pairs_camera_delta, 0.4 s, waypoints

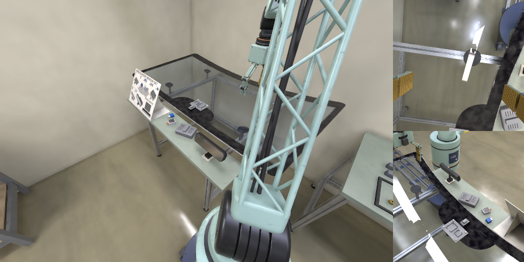R 332 -248 868, 0 73 69, -74 46 -49, 176. Camera 683, 0 -73 -69

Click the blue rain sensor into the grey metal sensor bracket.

position x=-11 y=+0 z=+4 grip=-40
